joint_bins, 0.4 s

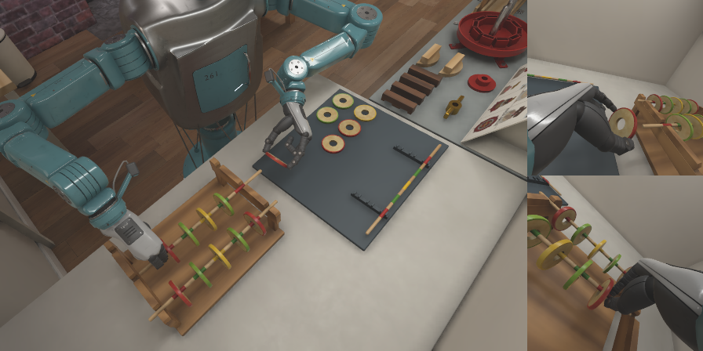R joints 120 78 -97 97 85 -61 14, 574 -437 104, 0 0 -100, 99 12 0, 0, tips 15 37 125, 16 55 126, 6 44 67. L joints 95 27 -89 119 21 -58 144, 540 -83 105, 14 -85 -50, -98 -18 3, 41, tips 15 -8 124, 15 -84 126, 7 -44 67. Torso joints 167. Base. Camera 921 -379 742, -47 30 -83, 62 78 -7

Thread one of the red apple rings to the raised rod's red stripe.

128 128 128 128 128 128 128 0 128 128 128 128 128 128 128 128 128 110 119 131 116 98 148 137 70 128 128 128 128 128 128 128 128 128 129 128 128 128
